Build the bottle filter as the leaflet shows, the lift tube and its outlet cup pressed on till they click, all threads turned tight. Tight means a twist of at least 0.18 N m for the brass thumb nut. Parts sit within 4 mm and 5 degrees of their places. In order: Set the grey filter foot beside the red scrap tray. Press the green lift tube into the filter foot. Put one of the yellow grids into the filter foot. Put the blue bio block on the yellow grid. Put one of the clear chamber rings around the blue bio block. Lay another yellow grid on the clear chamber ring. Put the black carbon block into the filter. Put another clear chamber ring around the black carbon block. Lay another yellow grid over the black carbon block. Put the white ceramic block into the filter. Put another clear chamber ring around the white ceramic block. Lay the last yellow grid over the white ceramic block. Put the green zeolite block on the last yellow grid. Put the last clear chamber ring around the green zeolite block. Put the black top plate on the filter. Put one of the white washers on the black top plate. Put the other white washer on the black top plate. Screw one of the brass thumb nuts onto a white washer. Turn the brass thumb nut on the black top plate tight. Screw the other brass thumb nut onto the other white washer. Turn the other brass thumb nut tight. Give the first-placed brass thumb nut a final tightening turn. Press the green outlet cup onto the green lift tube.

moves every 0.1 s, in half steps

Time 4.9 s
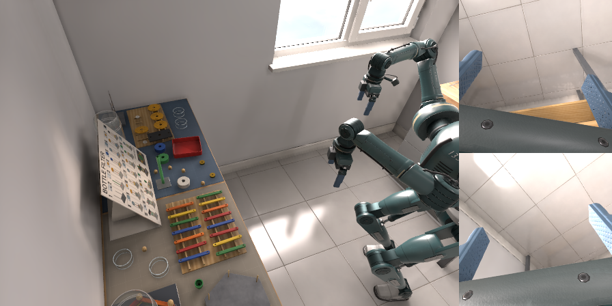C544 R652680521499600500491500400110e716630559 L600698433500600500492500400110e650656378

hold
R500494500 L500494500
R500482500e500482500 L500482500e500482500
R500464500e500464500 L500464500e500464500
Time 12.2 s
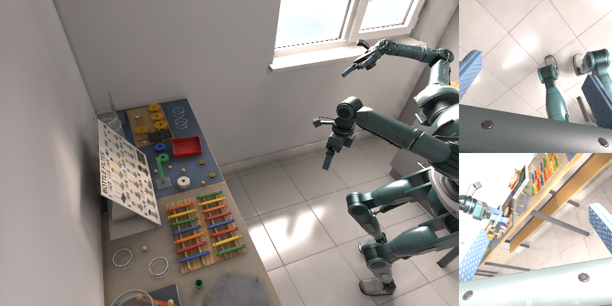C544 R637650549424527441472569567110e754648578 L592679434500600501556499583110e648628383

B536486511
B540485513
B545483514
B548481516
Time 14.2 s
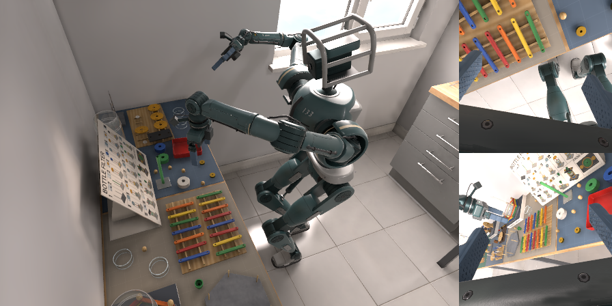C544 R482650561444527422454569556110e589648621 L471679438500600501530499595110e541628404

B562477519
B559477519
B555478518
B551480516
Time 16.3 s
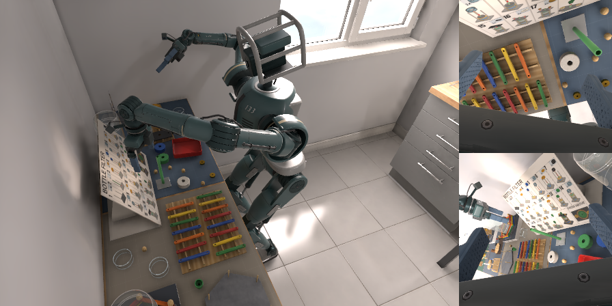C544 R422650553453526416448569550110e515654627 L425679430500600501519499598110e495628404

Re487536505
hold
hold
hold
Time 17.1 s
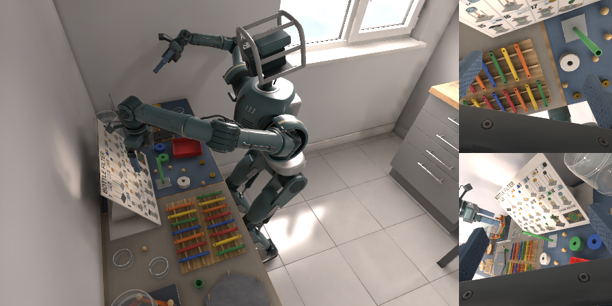C544 R416653554452532418449565556110e508658627 L425679430500600501519499598110e495628404

R406544518529508504500
R397548521532510505500
R392550521534512504500
R392548521534512504500
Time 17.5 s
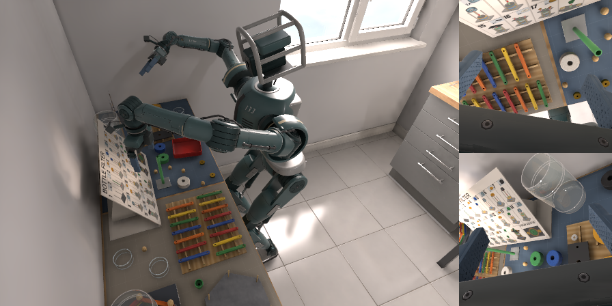C544 R395662558446547431452550572110e490662624 L425679430500600501519499598110e495628404

R394548520534510504500
R395546522534510504500e405540454
R395546522534510504500
R395542522534512504500
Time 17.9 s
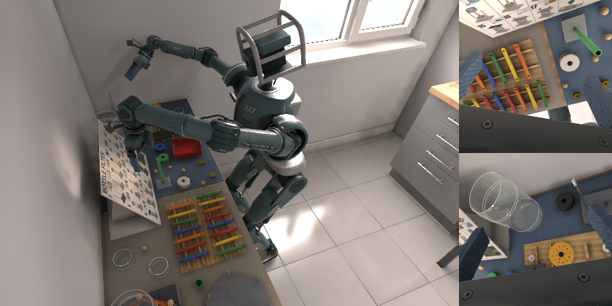C544 R372672563440560448457530585110e470671614 L425679430500600501519499598110e495628404

R395544522534512504500
R395542522534510506500
R401544522534510504500
R413542519529508504500
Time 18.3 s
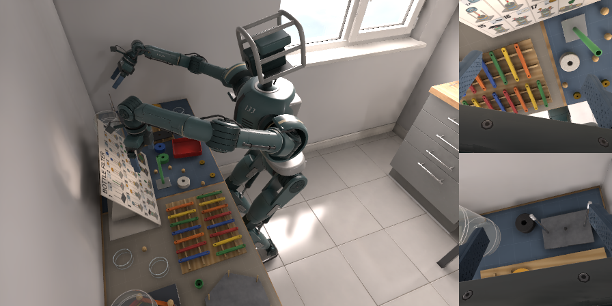C544 R351682567436569468463509592110e454673600 L425679430500600501519499598110e495628404

R443534514519506503500
R473526508510504503500
R491514506
hold
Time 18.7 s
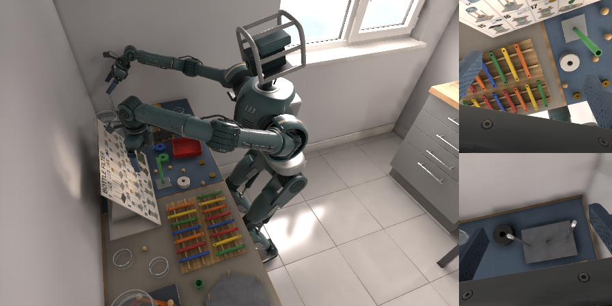C544 R343688569434571476466500594110e449673594 L425679430500600501519499598110e495628404

R500500500
hold
R500500500
R493508498
R488518496499500503500
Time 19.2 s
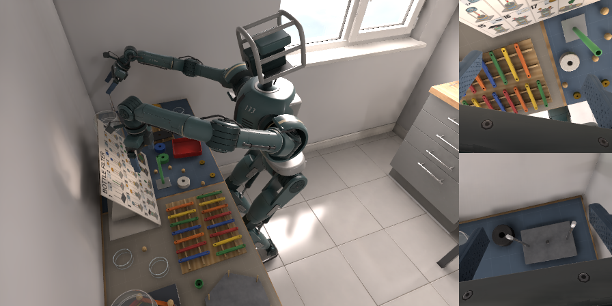C544 R342688569434571476466500594110e449673594 L425679430500600501519499598110e495628404

R482532492499498503500
R479542491499498503500
R484550493499500503500
R495554498
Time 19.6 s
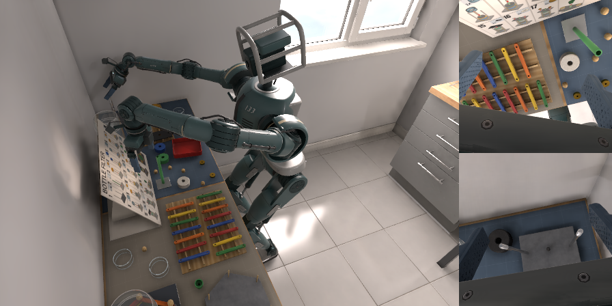C544 R339697567433570475465500594110e448677592 L425679430500600501519499598110e495628404

R500552500
R500550500
R500540500
R500528500
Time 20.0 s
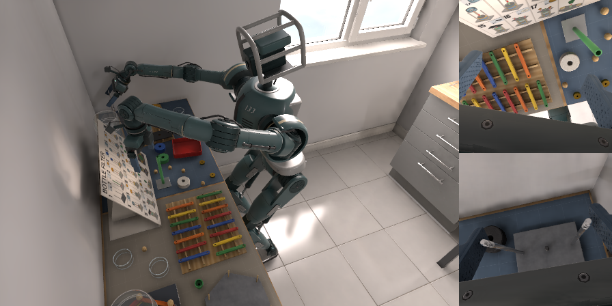C544 R338707567432569475465500594110e449681592 L425679430500600501519499598110e495628404

R500514500
R500504500
hold
R501500502500500500460
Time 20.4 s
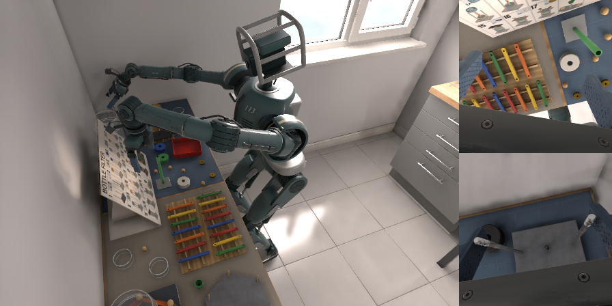C544 R339708567432569475465500594110e449681592 L425679430500600501519499598110e495628404

R501500502500500500460
R500500500500500500460
R500500500500500500460
R500500500500500500490
R500500500500500500490
R500500500500500500490
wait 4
R500488500
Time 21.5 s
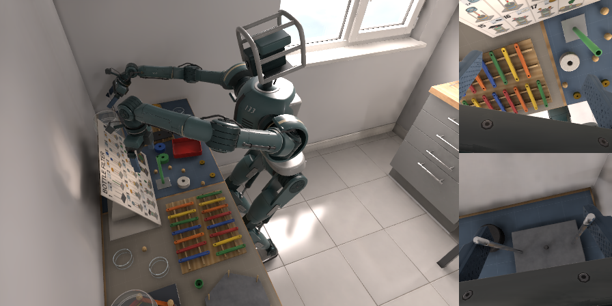C544 R339709567433569475465500594099e449681592 L425679430500600501519499598110e495628404

R500472500500498500500
R501440497500494500500
R505414496499490503500
R509394494499486503500
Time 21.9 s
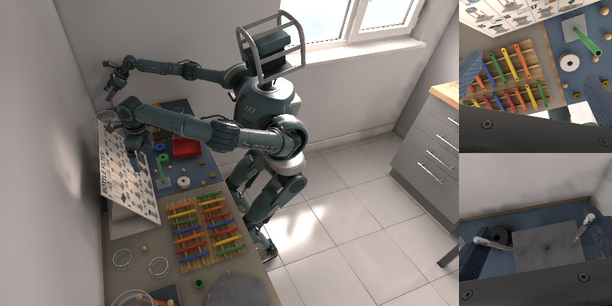C544 R339696567434570472461500592099e448677592 L425679430500600501519499598110e495628404

R515390494499482503500
R530394488499476503500
R549408483501470502500
R573434478500464500500
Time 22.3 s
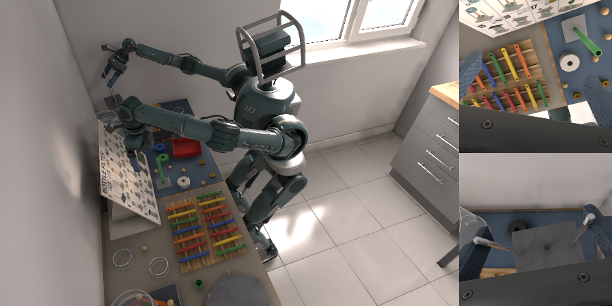C544 R347676564440570460444499583099e448670592 L425679430500600501519499598110e495628404

R593462474498462501500
R605486472498462501500
R611496471500462500500
R612498469500462500500
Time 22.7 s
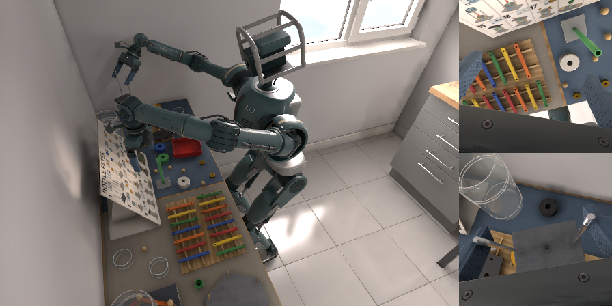C544 R369673558453569446424500565099e457671604 L425679430500600501519499598110e495628404

R613500471500462500500
R613500471500462500500
R616500472500462500500
R616500472500462500500
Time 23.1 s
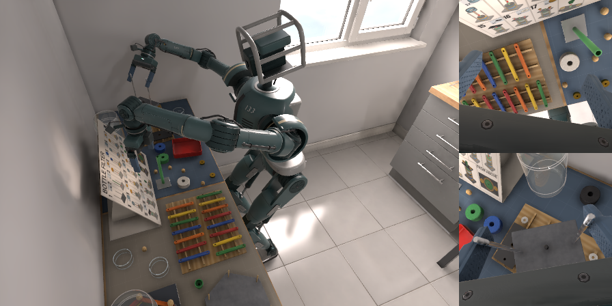C544 R392673552469569435409499542099e469671614 L425679430500600501519499598110e495628404

R614500473500462500500
R612500473500462500500
R616498472500460500500
R616498474500460500500
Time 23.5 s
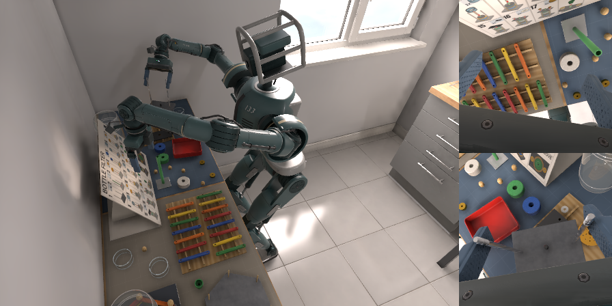C544 R416674546488570429401498515099e480667620 L425679430500600501519499598110e495628404

R615500474502462499500
R609508477501462497500
R603520479499462498500e540482514
R588546483499464498500
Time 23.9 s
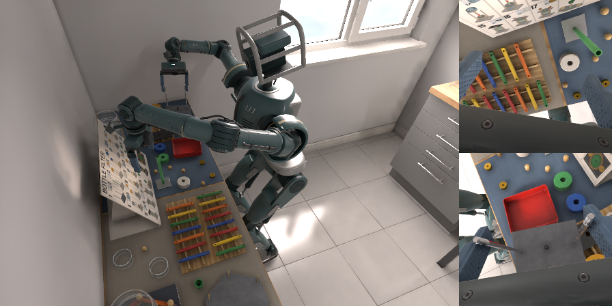C544 R438677541507570429401498488099e489662624 L425679430500600501519499598110e495628404

R570570488500468500500
R545586493502474499500
R525586497502480499500
R513564499502486499500
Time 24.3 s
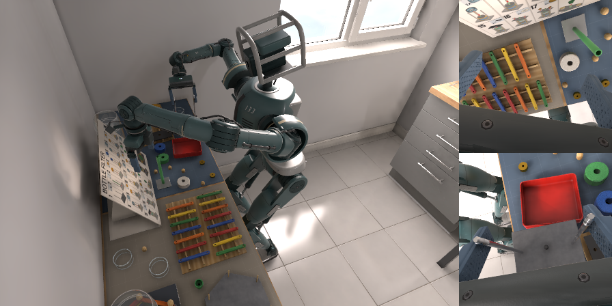C544 R446694539519571432404498471099e493660625 L425679430500600501519499598110e495628404

R507540502499492498500
R503516501500496500500
R500504500
hold
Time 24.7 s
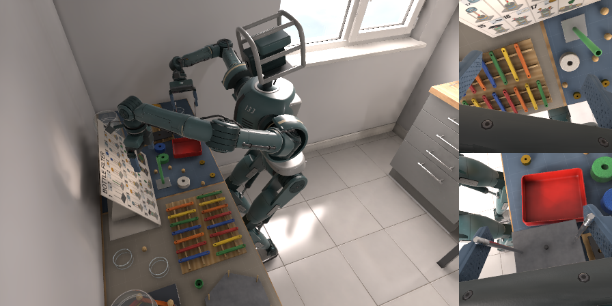C544 R446698539521571433405498468099e493660625 L425679430500600501519499598110e495628404

hold
R496510500499500498500
R493522498
R496536500
R500540500500502500500
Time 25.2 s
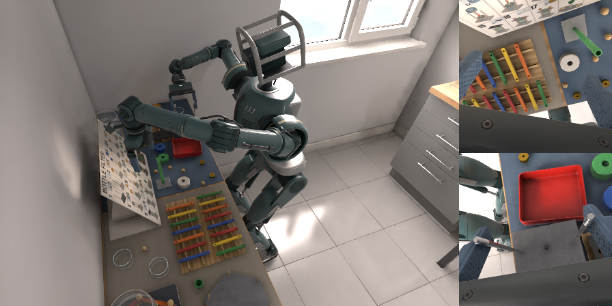C544 R445703539522570432405498468099e491661624 L425679430500600501519499598110e495628404

R500534500
R501522502
R501514502
R500512500
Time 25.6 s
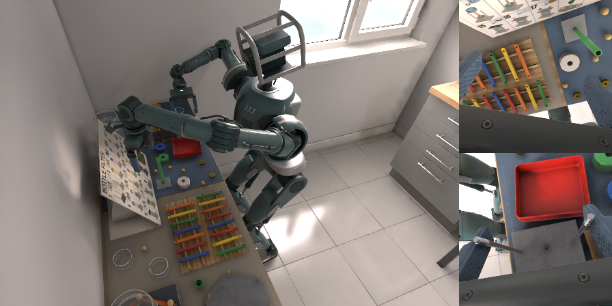C544 R445709539521570432405498469099e491661624 L425679430500600501519499598110e495628404

hold
hold
hold
R500502500500500500511
hold
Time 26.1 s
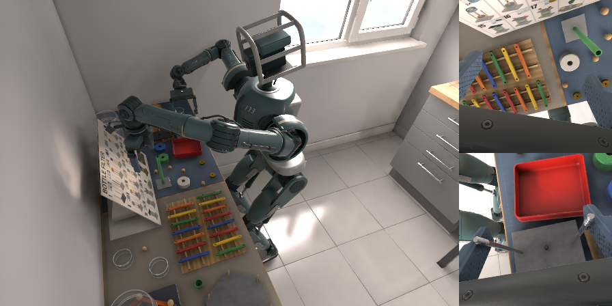C544 R445710539521570432405498469103e491661624 L425679430500600501519499598110e495628404

hold
hold
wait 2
R500488500 L509498496
R500470500 L525494492501502502500
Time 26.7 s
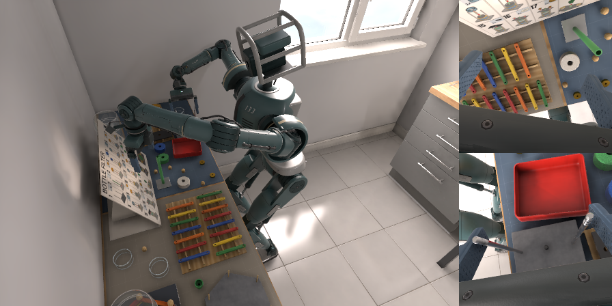C544 R445709539521570432405498469110e491661624 L425679430500600501519499598110e495628403

R500440500 L548488486501504504500
R499416498502502499460 L565482479501504504500
R496402495507510497460 L582478472502506506500
R496408489513520495460 L590476471502506506500
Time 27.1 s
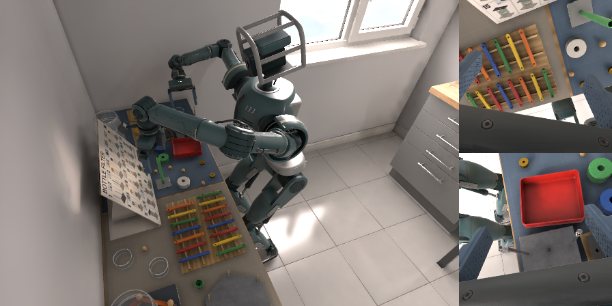C544 R445693539520572433404500472097e491661624 L438676426497600502522499598110e507625393

R491428471517528493460 L596476471502506506500
R489454451519530493460 L594476472502506506500
R484476431519530493460 L593478470502506506500e593504453
R481488419519532493464e391544442 L595476469501506504500
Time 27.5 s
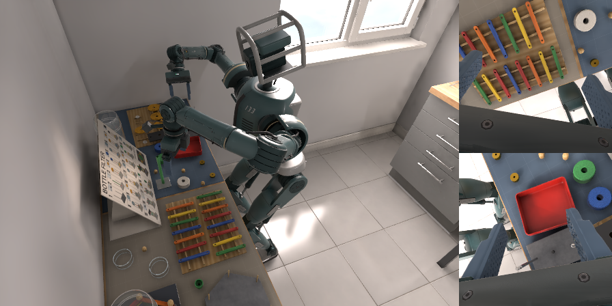C544 R443682530510579440401507492061e478668619 L458671419491600503526499596110e527625381

R480498411520534492500 L596476471501508504500
R480502409520534492500 L595476469502508506500
R479502407520534492500 L595476469502506506500
R481502407520534492500 L595476469501506504500
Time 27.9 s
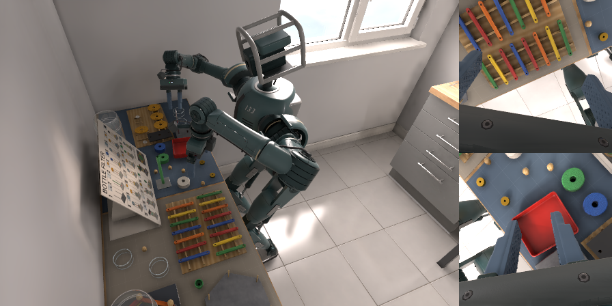C544 R439682511502587450402512517034e455673601 L477666413487599505531499595110e546632373

R481502407519534493500 L588478472501506504500
R481504408519534493500 L577480476501506504500
R481504408520532492500 L555486483
R482502410520532492500 L534490489500502500500
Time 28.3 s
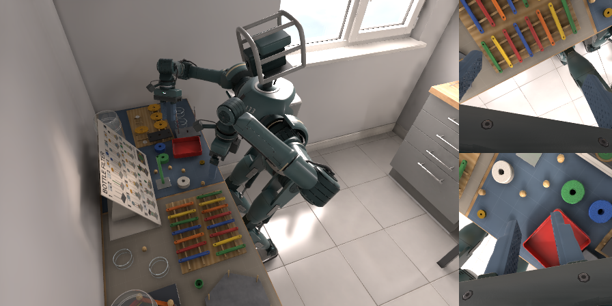C544 R435682492497593463410514542034e440669577 L493662408483598506535500594110e559641369

R481502408519532495500 L515496494
R481502408519534495500e482450393 L506498498
R482502410519534493500e493442400
R483502412519532493500e502448394
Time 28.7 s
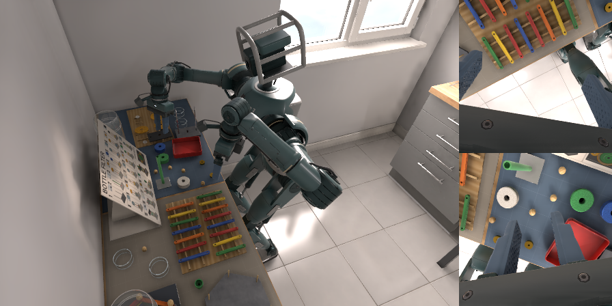C544 R431683473496597478424511564034e436660554 L495662408483598506535500594110e560642369

R485506418519532493500e510452395
R486512426519532493500e518458403
R490526446519532493500
R492538464517530495500
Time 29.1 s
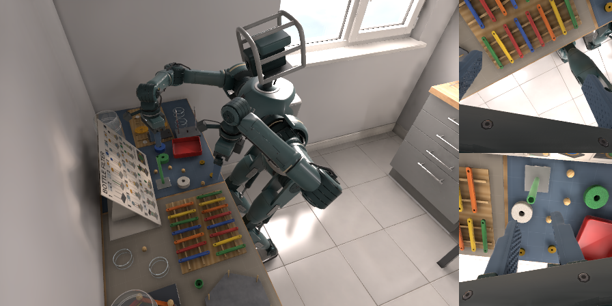C544 R428686458498600493441504581034e439652533 L495662408484598506535500594110e560642369

R496542484511520496500
R500534494
R500520500500502500500
hold
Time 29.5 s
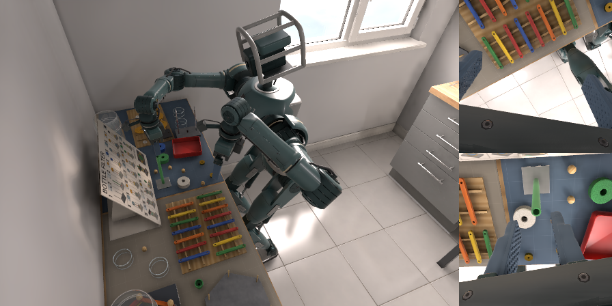C544 R428692455500600499449501586034e439654529 L495662408484598506535500594110e560642369

hold
hold
R500514500
R500528500
R500546500502500499500
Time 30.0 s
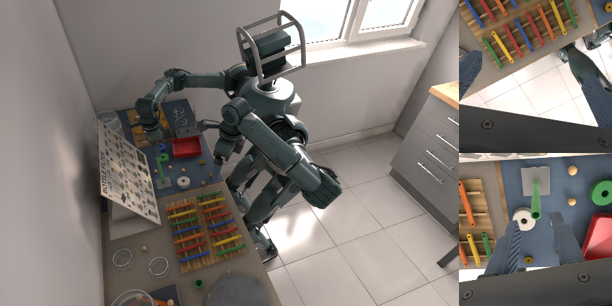C544 R428695455500600498449501586034e439656529 L495662408484598507535500594110e560642369

R500556500
R500562500
R500562500
R500562500
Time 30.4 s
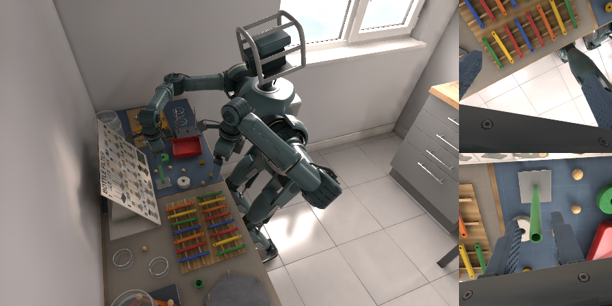C544 R427708455500600499449501586034e438662530 L495662408484598507535500594110e560642369

R501560502
R500548500
R500534500
R500518500
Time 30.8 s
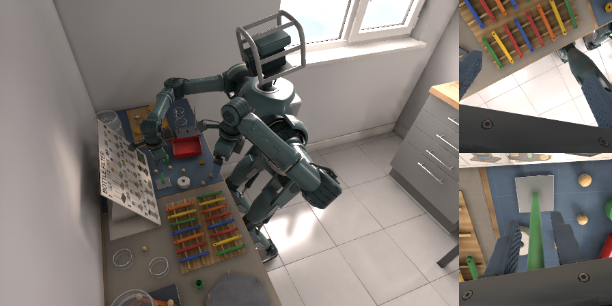C544 R427718455500600499449501586034e438667530 L495662408484598507535500594110e560642369

hold
hold
R500500500500500500466
hold
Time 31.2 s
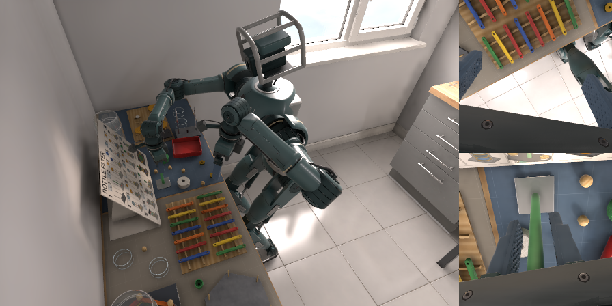C544 R427719455500600499449501586026e438668530 L495662408484598507535500594110e560642369

hold
hold
hold
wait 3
R500490500
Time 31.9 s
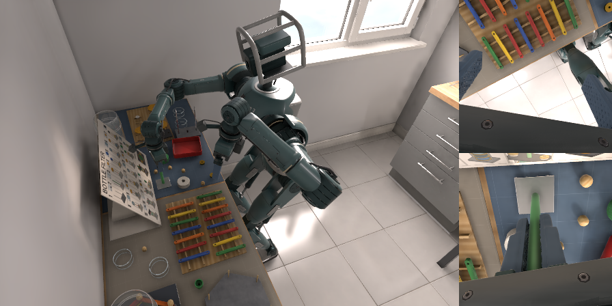C544 R427719455500600499449501586012e438668530 L495662408484598506535500594110e560642369

R500476500
R500456500
R498444501
R495434509
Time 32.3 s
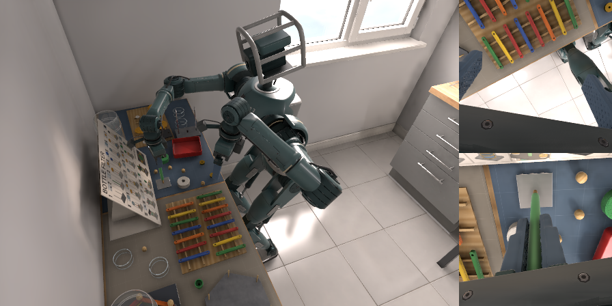C544 R427711455500600499449501586012e438664530 L495662408484598506535500594110e560642369

R490430519500498500500
R485424532
R479418540500496500500
R476414544500496500500e502448532
